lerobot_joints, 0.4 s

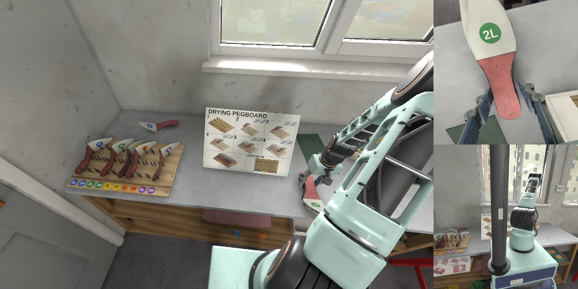R joints 37 47 7 109 -11 22 -24, 441 -236 39, 5 -1 -100, -5 100 -1, 57. Torso joints 409. Base. Head 6 49. Camera -3 143 763, 66 7 -75, 10 -99 0
{"j1.pos": 36.5, "j2.pos": 47.3, "j3.pos": 7.2, "j4.pos": 108.9, "j5.pos": -11.0, "j6.pos": 21.6, "j7.pos": -24.4, "grip.pos": 41, "t1.pos": 409.0, "forward.pos": 0.0, "left.pos": 0.0, "turn_left.pos": 0.0, "pan.pos": 5.8, "tilt.pos": 48.8}

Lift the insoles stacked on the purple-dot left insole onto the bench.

{"j1.pos": 36.5, "j2.pos": 47.4, "j3.pos": 7.2, "j4.pos": 108.9, "j5.pos": -11.0, "j6.pos": 21.6, "j7.pos": -24.4, "grip.pos": 24, "t1.pos": 409.0, "forward.pos": 0.0, "left.pos": -0.1, "turn_left.pos": 0.0, "pan.pos": 5.6, "tilt.pos": 48.7}
